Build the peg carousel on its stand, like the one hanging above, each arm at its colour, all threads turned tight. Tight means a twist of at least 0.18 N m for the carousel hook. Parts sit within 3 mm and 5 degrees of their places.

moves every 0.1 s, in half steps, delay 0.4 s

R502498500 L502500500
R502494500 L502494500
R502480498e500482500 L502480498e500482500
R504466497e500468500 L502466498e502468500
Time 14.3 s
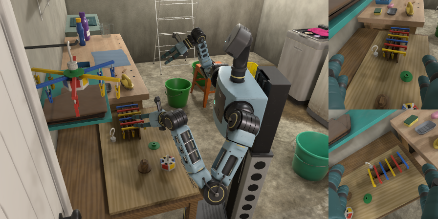C533 R503636589420558488510534594112t519434631i519566631m481566631r481434631e574669626 L484662481449547572584507554112t519566631i519434631m481434631r481566631e548696411

R504460497e502462498 L504462497e504460499
R504472499e502474498 L504472499e504472499
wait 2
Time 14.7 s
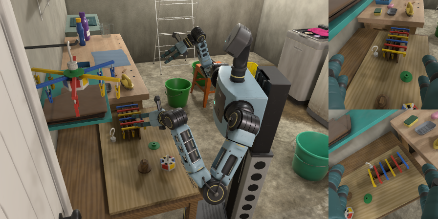C533 R503634589420558488510534593112t519434631i519566631m481566631r481434631e573666627 L484660481449547572584507554112t519566631i519434631m481434631r481566631e548694411

R502498498
hold
hold
hold
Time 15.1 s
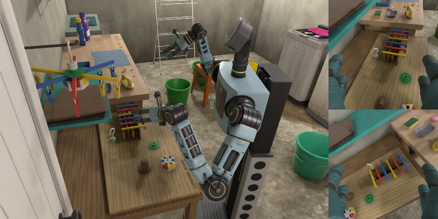C533 R503630589420558488510534593112t519434631i519566631m481566631r481434631e574663626 L484656481449547572584507554112t519566631i519434631m481434631r481566631e549690411

R500498492498498500500
R497500478490492500500
R495502456480482500500
R494502432465472499500e503512495
R495496409450464496500e503516495
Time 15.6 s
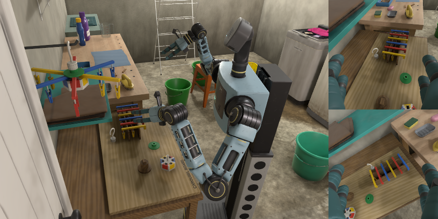C533 R503630589420558488510534593112t519434631i519566631m481566631r481434631e574663626 L484656481449547572584507554112t519566631i519434631m481434631r481566631e548690411

R501486387433458494500e503518493
R510470373414452489500e500524490
R520450371394450483500e501530485
R526422382376450475500e501536484
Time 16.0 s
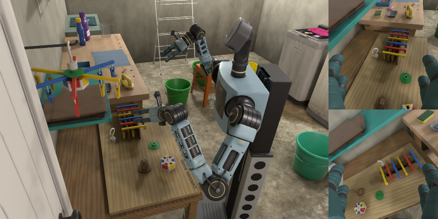C533 R502631581422556472501546589112t519434631i519566631m481566631r481434631e573664626 L484656481449547572584507554112t519566631i519434631m481434631r481566631e548690411

R526392409357452462500e502538481
R512370450342456449500e501542477
R485360505329460434500e505544476
R444374565319468417500e506546472
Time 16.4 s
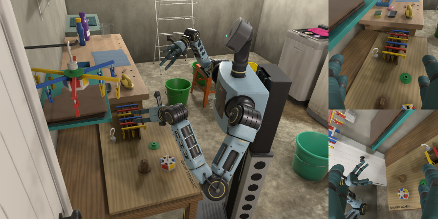C533 R504625559439536430486583554112t519434631i519566631m481566631r481434631e573666625 L484656481449547572584507554112t519566631i519434631m481434631r481566631e548690411

R394416618313474398500e508548470
R345488655311480378500e510550467
R308584665312486362500
R295690645318490344500e513548463
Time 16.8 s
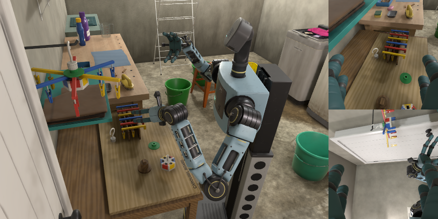C533 R505602551461474411512594467112t519434631i519566631m481566631r481434631e574672622 L484656481449547572584507554112t519566631i519434631m481434631r481566631e548690411

R314790598330492331500e513544463
R363866529348490319500e513538467
R430898459380490317500e504530473
R496872415434486324500e484508491
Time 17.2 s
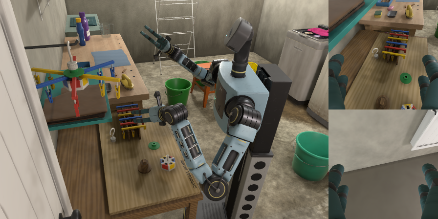C533 R479601577433437461555493416112t519434631i519566631m481566631r481434631e575679617 L484656481449547572584507554112t519566631i519434631m481434631r481566631e548690411

R542800418504468344500e453478520
R561708461564444374500e428444546
R567628517594424403500e420420558
R568570563596414423500e428408556
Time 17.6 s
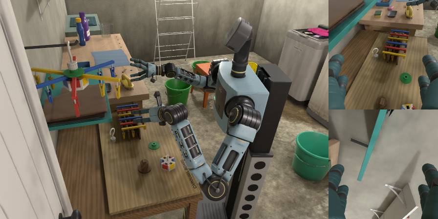C533 R455661582401508486497405468112t519434631i519566631m481566631r481434631e577687611 L484656481449547572584507554112t519566631i519434631m481434631r481566631e548690411

R574532591584414431500
R578506600568422437500
R578488600553430442500
R572474591538442447500e479432527
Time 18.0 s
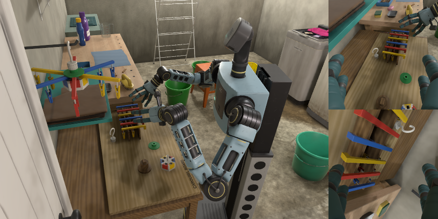C533 R465698576438575477454441434112t519434631i519566631m481566631r481434631e569681615 L484656481449547572584507554112t519566631i519434631m481434631r481566631e548690411

R565468578527452455500e486442519
R554468564519462463500e491454514
R540474547511472473500e494466509
R527482529507484484500e495480505
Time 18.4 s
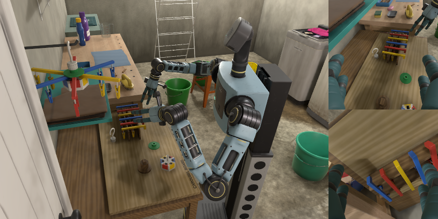C533 R480700594480598493482489402112t519434631i519566631m481566631r481434631e561663624 L484656481449547572584507554112t519566631i519434631m481434631r481566631e549690411

R513488514
hold
hold
R502498500500500500500
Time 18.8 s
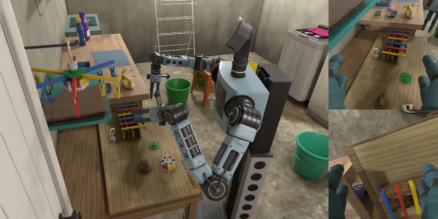C533 R488696603499600499499499400112t519434631i519566631m481566631r481434631e560656626 L484656481449547572584507554112t519566631i519434631m481434631r481566631e548690411

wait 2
B502497506
B506491519
B511482538
B516474553
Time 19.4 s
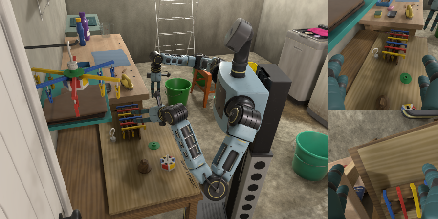C533 R489696604500600500500500400112t519434631i519566631m481566631r481434631e560656627 L484656481449547572584507554112t519566631i519434631m481434631r481566631e548690411

B520470562
B521470564
B519473558
B514478546
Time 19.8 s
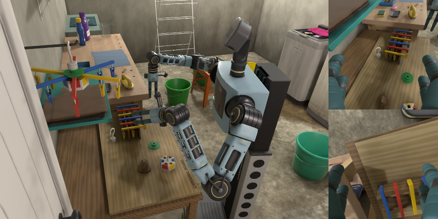C533 R482695601500600500505500400112t519434631i519566631m481566631r481434631e551656628 L483656477446547570581507558112t519566631i519434631m481434631r481566631e551690412

B508486528
hold
hold
hold
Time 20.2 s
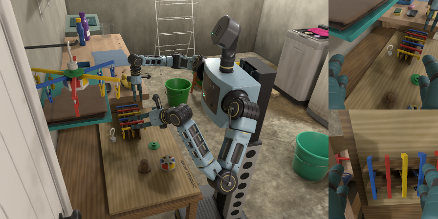C533 R456696592500600499523499403112t519434631i519566631m481566631r481434631e521656630 L480656471434547559569507572112t519566631i519434631m481434631r481566631e559690418

hold
hold
hold
hold
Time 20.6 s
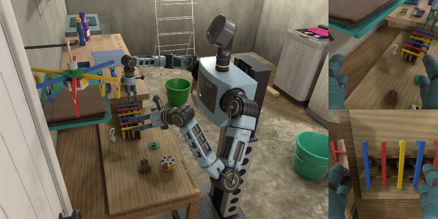C533 R451695588500600500528500404112t519434631i519566631m481566631r481434631e513656630 L480656469431547555566507575112t519566631i519434631m481434631r481566631e562690420

hold
hold
hold
hold
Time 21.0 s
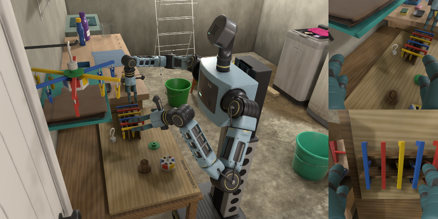C533 R451696588500600500528500404112t519434631i519566631m481566631r481434631e513656630 L480656469431547555566507575112t519566631i519434631m481434631r481566631e562690419

R502512500t500509500i500491500m500491500r500509500 L508508501494504498500t500495500i500505500m500505500r500495500
R502526498t500512500i500488500m500488500r500512500 L514522503488510493500
R502554498t500511500i500489500m500489500r500511500 L528550506475522486500t500495500i500505500m500505500r500495500
R502574496t500511500i500489500m500489500r500511500 L539582511463534479500t500495500i500505500m500505500r500495500
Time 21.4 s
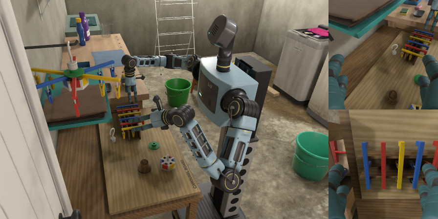C533 R451696588500600500528500404112t519434631i519566631m481566631r481434631e513656630 L480656469431547555566507575112t519566631i519434631m481434631r481566631e562690420

R502574498t500511500i500489500m500489500r500511500 L555624514454546473500t500495500i500505500m500505500r500495500e520488477
R502558498500498500500t500511500i500489500m500489500r500511500 L569662521448556466500t500497501i500504501m500504501r500496501e529494482
R502534498t500511500i500490500m500490500r500511500 L586694524449562462500t500489501i500517502m500517502r500483502e543502489
Rt500511500i500489500m500489500r500511500 L598710527453562462500t500496500i500506501m500506501r500494501e549504494
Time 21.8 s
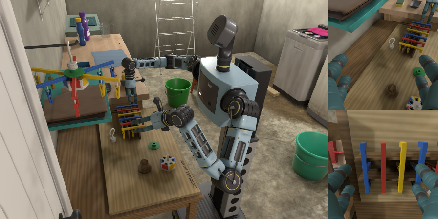C533 R451701588500600500528500404092t519446631i519554631m481554631r481446631e514657630 L483662470438555556571510569105t519560631i519439631m481439631r481561631e562689418

Rt500511500i500489500m500489500r500511500 L594698525462556467500t500490500i500515501m500515501r500485501e544508499
Rt500512500i500489500m500489500r500511500 L579672520472546472500t500506499i500493498m500493498r500507498e532510504
Rt500505500i500489500m500488500r500511500 L551620516483530481500r500509498e515510509
Rt500505499i500494499m500494499r500505499 L527576514491518489500i500490498m500490498e505510510
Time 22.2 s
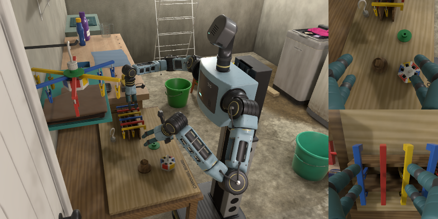C533 R450711588500600500529500404062t519462631i519540632m481541632r481460632e515660630 L497695474472582550593510535083t519550632i519451633m481451633r481549633e570688414

Rt500502499i500498499m500498499 L511536509
Rt500507498i500493498m500493498r500508498
Rt500501500i500497500m500498500r500503500
Rt500504500i500491499m500491499r500508499
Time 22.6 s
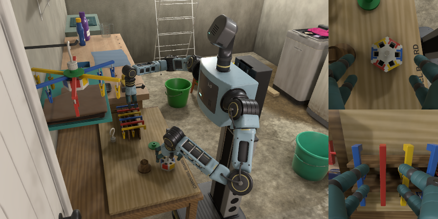C533 R450711588500600500529500404042t519472631i519529632m481529632r481471632e515660630 L507717477493590543599501514091t519555631i519447632m481447632r481553632e574689415

Rt500498501i500501501m500501501r500499501
hold
hold
hold
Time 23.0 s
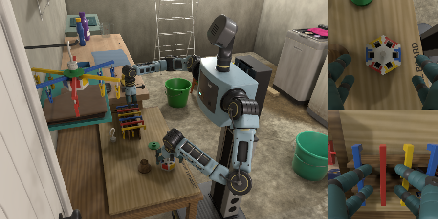C533 R450711588500600500529500404033t519476630i519525630m481525630r481476630e515660630 L508721478495591542599500512095t519556631i519445631m481445631r481556631e574690416

R504496498
L504498498
hold
hold
hold
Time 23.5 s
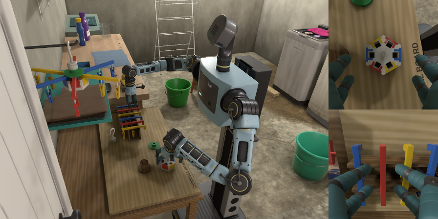C533 R450711588500600500529500404035t519475631i519525631m481525631r481475631e515660630 L508721478495591542599500512096t519556631i519445631m481445631r481556631e574690416

L502506504t500495500i500505500m500505500r500495500
L499514508
L499530516t500495500i500505500m500505500r500495500
L498544522t500495500i500505500m500505500r500495500
L500556526t500495500i500505500m500505500r500495500
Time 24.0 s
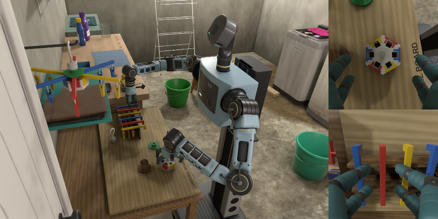C533 R451711588500600500529500404035t519475631i519526631m481525631r481475631e515660630 L508720478495591542599500512095t519556631i519445631m481445631r481556631e574690416

L498556526t500495500i500505500m500505500r500495500
L499546520t500495500i500505500m500505500r500495500
L501532514t500495500i500505500m500505500r500495500
L501518508t500495500i500505500m500505500r500495500
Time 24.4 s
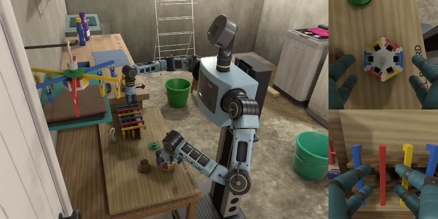C533 R451711588500600500529500404035t519475631i519526631m481525631r481475631e515660630 L508727481495591542599500512081t519548631i519452631m481452631r481549631e574692418

L502508502t500495500i500505500m500505500r500495500
Lt500501500i500501500m500501500r500495500
Lt500494500i500510500m500510500r500491500
Lt500487499i500520499m500520499r500481499
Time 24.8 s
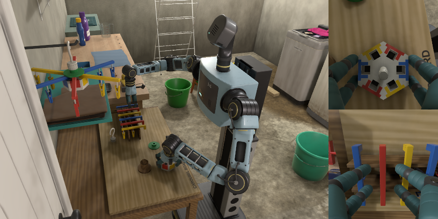C533 R451711588500600500529500404035t519475631i519526631m481525631r481475631e515660630 L507734484495591542599500512070t519543631i519456631m481457631r481544631e574693420

Lt500481498i500529496m500528496r500473496
L502494500
L502482500i500527496e496504504
L492456497500492500500t500483498e486502505
L474424494500480500500e471500506
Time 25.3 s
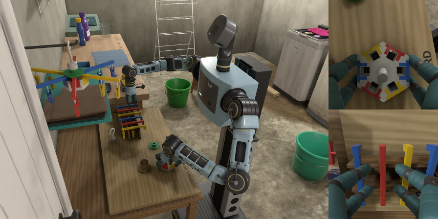C533 R451711588500600500529500404035t519475631i519526631m481525631r481475631e515660630 L507734484495591542599500512067t519541631i519458631m481459631r481542631e574693420

L443402488500458500500e451500514
L407394481500434500500e430502527
L383418479500420500500e423504538
L379464479500416500500e433506543
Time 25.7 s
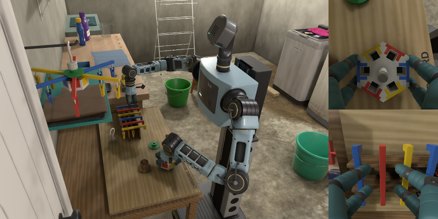C533 R451711588500600500529500404035t519475631i519526631m481525631r481475631e515660630 L506730484494591542599500515066t519541631i519458631m481459631r481541631e574694421

L399504483500428502500e455508539
L431528487500450502500e480510529
L463528491500472502500
L486520495500486502500
